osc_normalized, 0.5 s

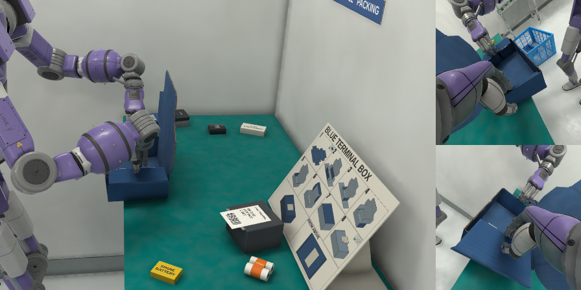R 392 -77 916, 3 8 -100, -2 100 7, 21, tips 18 35 121, 21 68 127, 4 74 128, -12 70 122. L 388 185 918, 1 -2 -100, -2 100 -2, 34, tips 15 -22 124, 22 -71 125, 5 -70 125, -13 -72 122. Base. Camera 337 -1369 1646, 20 87 -45, 98 -19 6

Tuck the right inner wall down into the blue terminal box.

[-0.022, -0.024, 0.107, -0.016, 0.037, 0.012, -0.52, -0.009, -0.155, -0.021, 0.000, 0.090, -0.009, 0.001, 0.053, -0.014, 0.000, 0.083, 0.000, 0.000, 0.000, 0.000, 0.000, 0.000, 0.000, 0.34, 0.000, 0.000, 0.000, -0.005, 0.006, -0.002, -0.006, -0.008, 0.004, 0.000, 0.000, 0.000, 0.000, 0.000, 0.000]
